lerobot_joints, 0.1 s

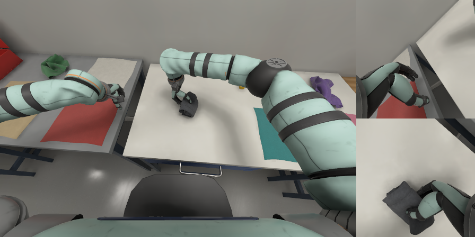R joints 94 22 -81 68 125 -114 32, 497 -41 860, -24 -73 -64, 21 60 -77, 21, tips 12 22 104, 17 56 105, 3 56 105. L joints 62 78 -55 131 74 -91 105, 475 243 903, 0 0 -100, -100 -10 0, 50, tips 13 -8 104, 18 -71 105, 4 -71 105. Torso joints 202. Base. Head 0 50. Camera 159 2 1305, 50 0 -87, 0 -100 0
{"right_j1.pos": 94.1, "right_j2.pos": 21.6, "right_j3.pos": -81.4, "right_j4.pos": 68.4, "right_j5.pos": 124.6, "right_j6.pos": -114.1, "right_j7.pos": 32.4, "right_grip.pos": 26, "right_thumb_x.pos": 12.0, "right_thumb_y.pos": 22.4, "right_thumb_z.pos": 104.3, "right_index_x.pos": 16.7, "right_index_y.pos": 55.6, "right_index_z.pos": 104.8, "right_middle_x.pos": 3.5, "right_middle_y.pos": 56.3, "right_middle_z.pos": 105.1, "left_j1.pos": 61.6, "left_j2.pos": 77.9, "left_j3.pos": -55.3, "left_j4.pos": 131.3, "left_j5.pos": 74.4, "left_j6.pos": -91.4, "left_j7.pos": 105.5, "left_grip.pos": 62, "left_thumb_x.pos": 12.6, "left_thumb_y.pos": -8.0, "left_thumb_z.pos": 104.4, "left_index_x.pos": 17.6, "left_index_y.pos": -70.6, "left_index_z.pos": 105.4, "left_middle_x.pos": 3.6, "left_middle_y.pos": -70.5, "left_middle_z.pos": 105.2, "t1.pos": 202.2, "forward.pos": 0.0, "left.pos": 0.0, "turn_left.pos": 0.0, "pan.pos": 0.0, "tilt.pos": 50.0}

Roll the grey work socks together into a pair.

{"right_j1.pos": 93.8, "right_j2.pos": 22.2, "right_j3.pos": -80.8, "right_j4.pos": 69.0, "right_j5.pos": 124.4, "right_j6.pos": -113.6, "right_j7.pos": 31.9, "right_grip.pos": 36, "right_thumb_x.pos": 11.7, "right_thumb_y.pos": 16.6, "right_thumb_z.pos": 103.4, "right_index_x.pos": 17.4, "right_index_y.pos": 59.5, "right_index_z.pos": 104.6, "right_middle_x.pos": 3.5, "right_middle_y.pos": 60.0, "right_middle_z.pos": 105.0, "left_j1.pos": 61.5, "left_j2.pos": 77.9, "left_j3.pos": -55.3, "left_j4.pos": 131.3, "left_j5.pos": 74.4, "left_j6.pos": -91.4, "left_j7.pos": 105.5, "left_grip.pos": 63, "left_thumb_x.pos": 12.6, "left_thumb_y.pos": -7.8, "left_thumb_z.pos": 104.4, "left_index_x.pos": 17.7, "left_index_y.pos": -71.4, "left_index_z.pos": 105.1, "left_middle_x.pos": 3.6, "left_middle_y.pos": -71.2, "left_middle_z.pos": 105.2, "t1.pos": 202.2, "forward.pos": 0.1, "left.pos": 0.2, "turn_left.pos": 0.0, "pan.pos": 0.0, "tilt.pos": 50.0}
